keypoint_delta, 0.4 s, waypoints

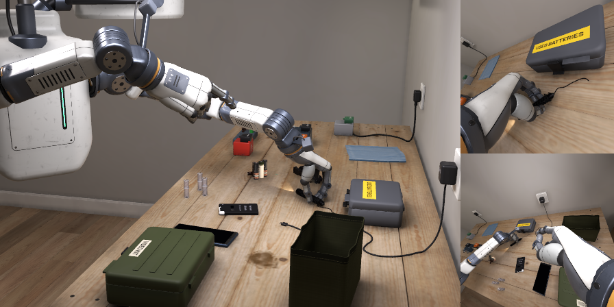R -60 196 1035, 12 56 82, 95 16 -25, 0, tips 33 78 94, 29 110 121, 5 40 64, -10 38 59, -22 37 54. L 216 488 1329, 0 100 1, -91 0 -43, 11, tips 15 -32 124, 23 -57 125, 5 -57 125, -10 -43 56, -22 -42 51. Camera 504, 0 27 96, 100 0 0

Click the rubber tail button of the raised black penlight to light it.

R500500500t500500501i500500500m500500500r500499501l500500500 L500501500496499498504499502t500502500i500498500m500498500r500501500l500500500
